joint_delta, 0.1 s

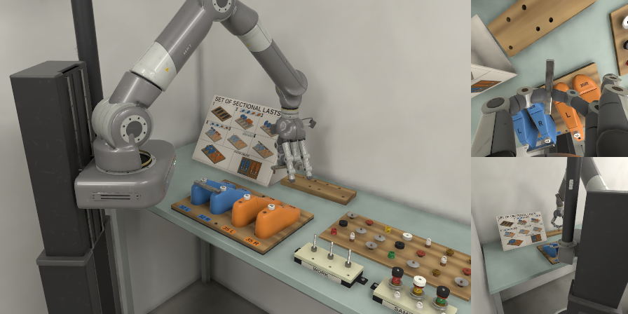R joints -40 38 -3 98 -10 50 92, 513 348 141, 0 0 -100, 34 -94 0, 6, tips 0 -17 158, 30 106 172, 0 13 160, -30 101 174. Torso joints 862. Base. Camera 346 -962 709, -1 92 -38, 100 1 1

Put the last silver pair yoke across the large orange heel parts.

R547463542564470471343494t500508496i500501499m500489494r500500500
